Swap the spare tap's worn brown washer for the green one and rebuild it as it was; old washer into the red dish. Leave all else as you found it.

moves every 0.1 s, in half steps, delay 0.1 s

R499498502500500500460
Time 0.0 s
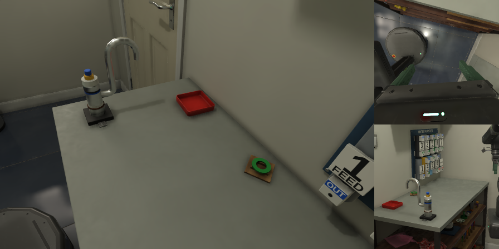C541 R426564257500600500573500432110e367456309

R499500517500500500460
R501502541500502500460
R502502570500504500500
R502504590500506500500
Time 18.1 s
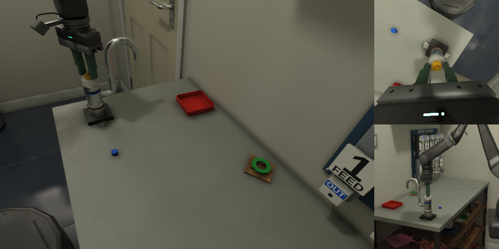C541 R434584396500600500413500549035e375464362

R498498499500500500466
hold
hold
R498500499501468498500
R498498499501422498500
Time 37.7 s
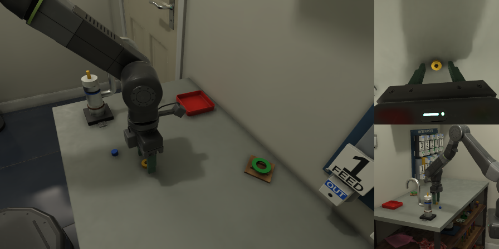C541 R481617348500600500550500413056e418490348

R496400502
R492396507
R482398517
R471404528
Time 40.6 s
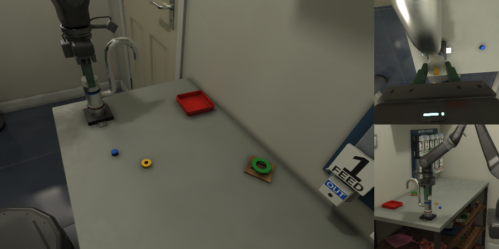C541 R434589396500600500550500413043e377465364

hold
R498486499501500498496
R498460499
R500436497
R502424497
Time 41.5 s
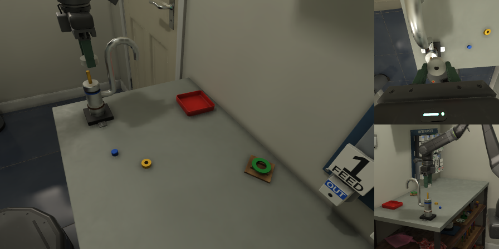C541 R440571392500600500550500413043e372461356

R586498440
R587500438
R587498438
R586498440
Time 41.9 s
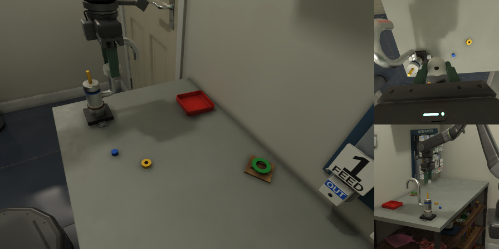C541 R460571379500600500550500413043e382464354

R586502440
R586510440
R582524442
R576540447
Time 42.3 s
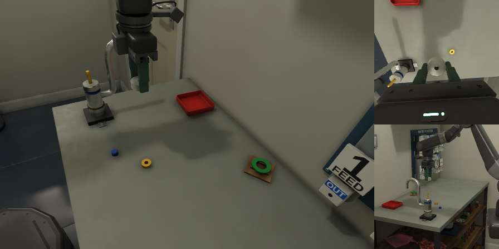C541 R479572366500600500550500413043e396471351

R565560454
R552578464
R535592477
R518598486
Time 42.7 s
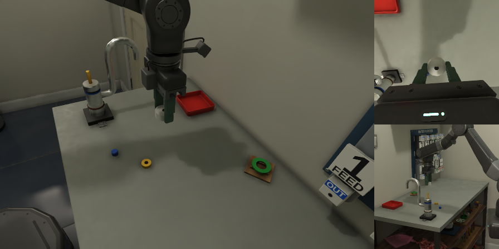C541 R493587357500600500550500413043e410482349

R506602492
R500602497500500500500
R497590500
R497570500
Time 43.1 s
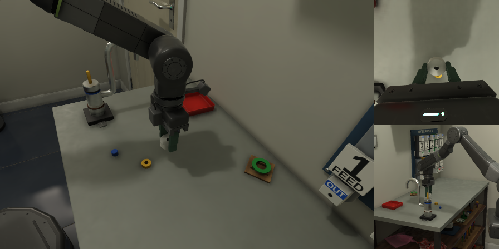C541 R495610356499600500550500413043e420494350

R497548500
R497532500
R497518500
hold
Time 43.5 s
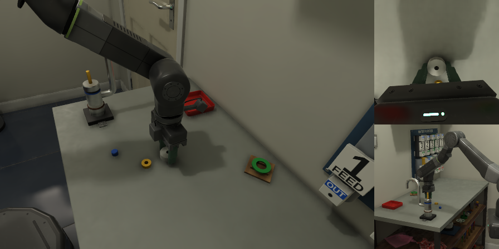C541 R495621356500600500550500413043e424500352

hold
hold
hold
R499498502
hold
hold
hold
R497498500500500500515
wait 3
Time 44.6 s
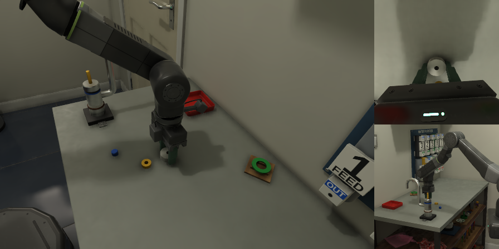C541 R495621356500600500550500413043e425501352

hold
hold
R498482499
R498456499
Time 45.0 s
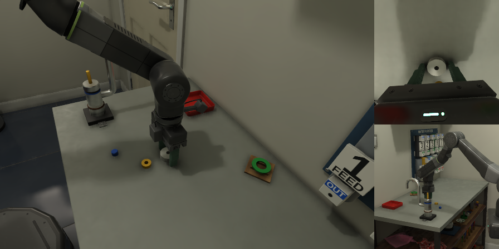C541 R495621356500600500550500413058e425501352

R497428500501502498500
R497406500500504500500
R493392502500508500500
R487388508500510500500
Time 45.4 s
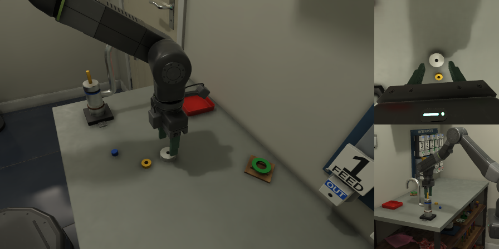C541 R495607356500600500549500413058e420493350

R472394517500510500500
R457404527500508500500
R439420541500508500500
R424438550499510502500
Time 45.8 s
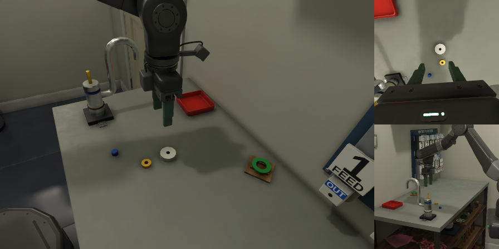C541 R489584359500600500542500409058e408481349

R414460557499510502500
R410478559500510500500
R406490561500508500500
R406496561500508500500
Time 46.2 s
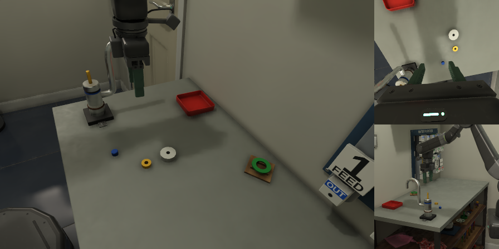C541 R472575372500600500535500406058e393470352

R407498563502506501500
R407498563502506501500
R407500560500508500500
R410502559500508500500
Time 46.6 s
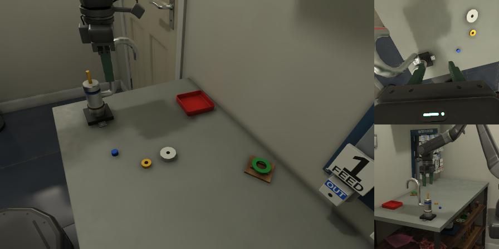C541 R452574385500600500530500405058e380464356

R424516550
R447542533502502501500
R472562517502502501500
R490570507
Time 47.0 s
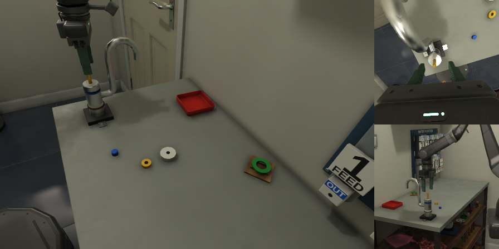C541 R435579396500600500526500404058e373462360

R497562500
R500544497
R500524497
R498510499
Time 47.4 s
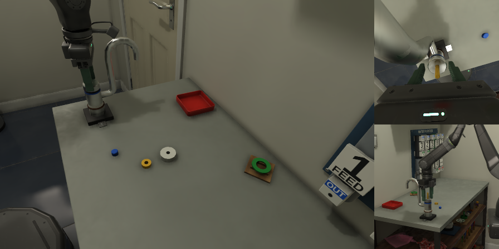C541 R434592397500600500526500403058e378467365

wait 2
R498498499500500500460
R498498499500500500460
R498498499500500500460
hold
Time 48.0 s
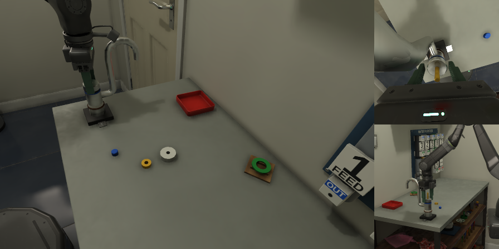C541 R434594397500600500526500403058e379467366

R498498499500500500460
R499498502500500500490
R499498502500500500490
R497498500500500500490
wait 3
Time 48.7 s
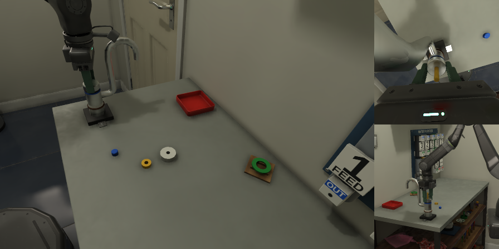C541 R434594397500600500526500403045e379467366

hold
R499484502
R499472502
R498464499
R498468499
R498480499
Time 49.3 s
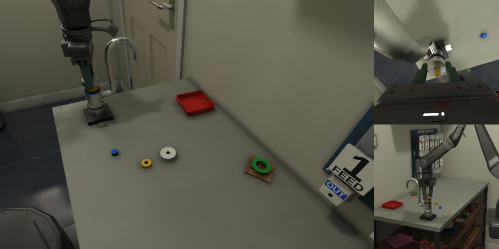C541 R434589397500600500526500403045e377465364

R498492499
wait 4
R498500499
hold
hold
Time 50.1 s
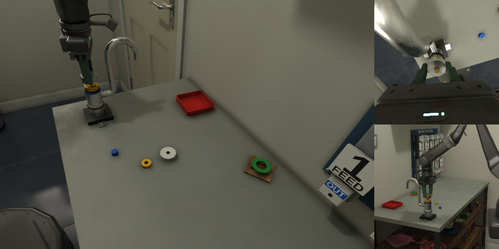C541 R434587397500600500526500403045e376465363

hold
R500472497501500498507
R498446496
R500430487
R505432476
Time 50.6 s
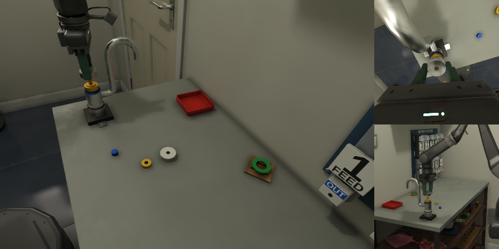C541 R434581396500600500526500403045e373462360

R514454448
R522478419
R528492401
R529498396
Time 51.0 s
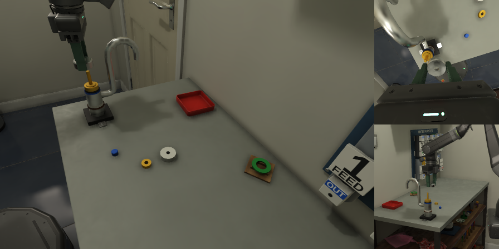C541 R438571386500600501526500403045e370459352

R527500395
R528500393
R528504393
R529512396
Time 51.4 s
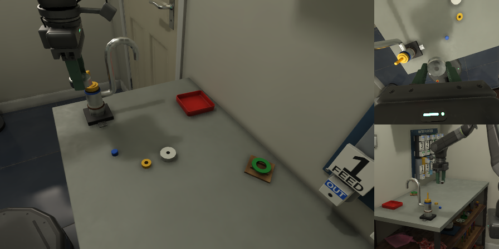C541 R444571363500600501526501403045e372457343

R527528402
R526546409
R520566425
R515584441
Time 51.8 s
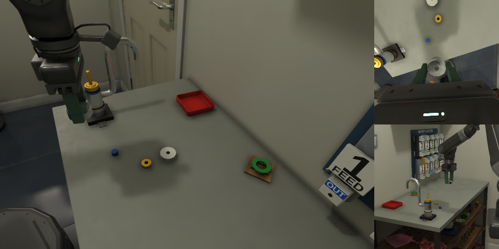C541 R450577341500600501526501403045e379459337

R508598463
R505604481
R502606491
R500602497
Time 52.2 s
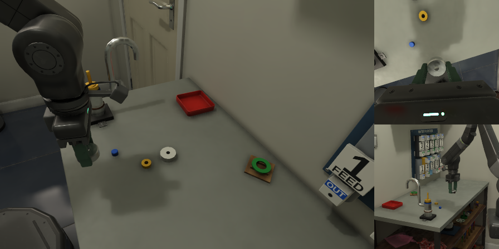C541 R453598332500600500526500403045e395467337

R499584502
R498562503
R497542500
R496526499
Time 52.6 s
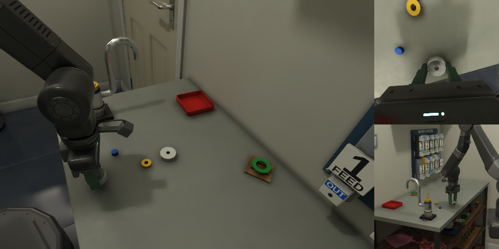C541 R454617332500600500526500403045e408478339

R497512500
R497502500
hold
hold
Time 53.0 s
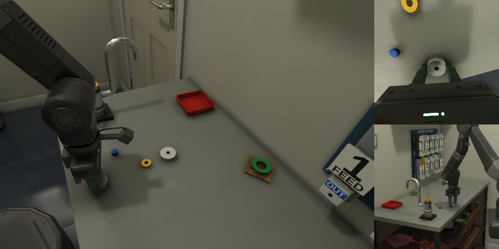C541 R453621332500600500526500403045e410480340

R497500500500500500513
hold
hold
hold
R498484499
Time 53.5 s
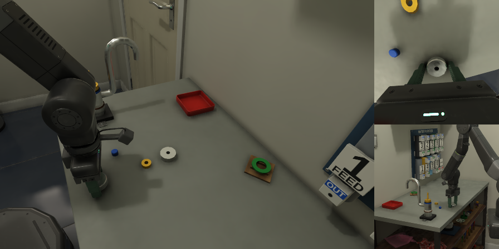C541 R453621332500600500526500403058e411480340

R498460499
R497432500500504500500
R497408500500510500500
R496396505500516500500
